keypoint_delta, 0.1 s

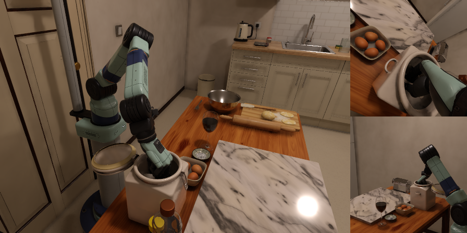R -51 524 558, -26 97 -2, 91 24 -34, 0, tips 14 39 123, 23 50 125, 5 53 124, -10 43 56, -22 42 51. Camera 1410, 2 48 88, 100 -3 0

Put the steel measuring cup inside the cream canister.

R500531492502501515502501515t506535480i495482490m499484491r500500500l501500500
